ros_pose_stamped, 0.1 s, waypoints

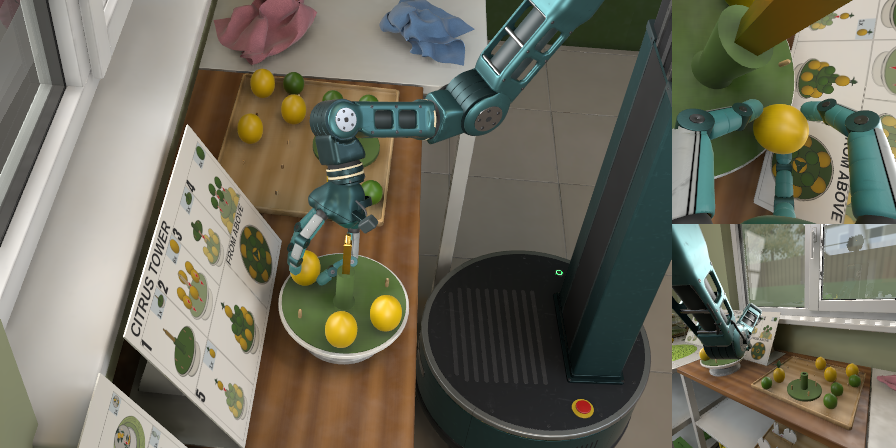R 530 336 104, 45 57 -69, 89 -25 37, 47, tips 0 -33 152, 24 14 151, -30 18 152. Base. Camera 503 1354 1320, -1 -68 -74, -100 -2 4
pose: {position: {x: 0.5305, y: 0.3359, z: 0.1037}, orientation: {x: -0.690, y: -0.609, z: -0.385, w: 0.070}}
gripper: {position: 0.0475}
thumb: {thumb_x: 0.0000, thumb_y: -0.0330, thumb_z: 0.1516}
index: {index_x: 0.0242, index_y: 0.0140, index_z: 0.1513}
middle: {middle_x: -0.0304, middle_y: 0.0176, middle_z: 0.1520}
base: {forward: 0.0000, left: 0.0000, turn_left: 0.000}

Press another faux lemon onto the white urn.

pose: {position: {x: 0.5308, y: 0.3343, z: 0.1034}, orientation: {x: -0.692, y: -0.609, z: -0.381, w: 0.073}}
gripper: {position: 0.0506}
thumb: {thumb_x: 0.0000, thumb_y: -0.0353, thumb_z: 0.1507}
index: {index_x: 0.0260, index_y: 0.0149, index_z: 0.1504}
middle: {middle_x: -0.0320, middle_y: 0.0184, middle_z: 0.1521}
base: {forward: 0.0002, left: 0.0000, turn_left: 0.000}
